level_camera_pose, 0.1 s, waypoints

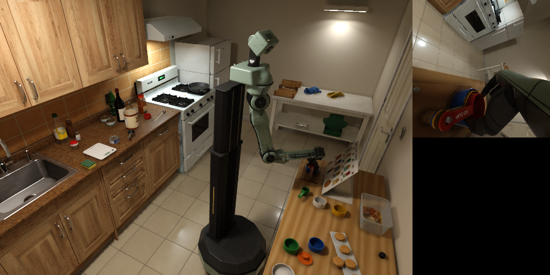R 821 1144 1527, 50 85 16, -29 -1 96, 41, tips 20 14 149, 20 95 150, 8 54 76, -13 52 67. Base. Camera 2085, 0 52 86, 100 -1 0
R705786632550585516471499596041t500500500i500500500m500500500r500500500 B500500500

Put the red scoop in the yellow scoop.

R705788632551585516471499596026t501515499i501486499
